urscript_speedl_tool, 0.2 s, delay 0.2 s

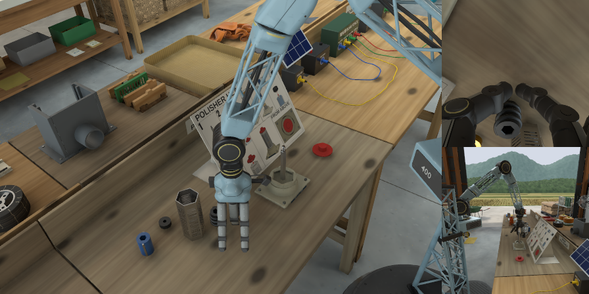R -34 882 733, 0 100 0, -9 0 -100, 3, tips 0 -16 176, 30 119 162, 0 10 179, -30 119 162. Base. Camera 927, -6 64 76, 100 9 0

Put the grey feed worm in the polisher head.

speedl(in_tool([-0.062, -0.010, -0.145, -0.02, -0.35, -0.41]), a=5)
rq_move(220)
set_thumb([0.000, -0.036, 0.000])
set_index([0.000, 0.000, 0.000])
set_middle([0.000, 0.035, 0.004])
set_ring([0.000, 0.000, 0.000])
set_base([0.000, 0.000, 0.00])
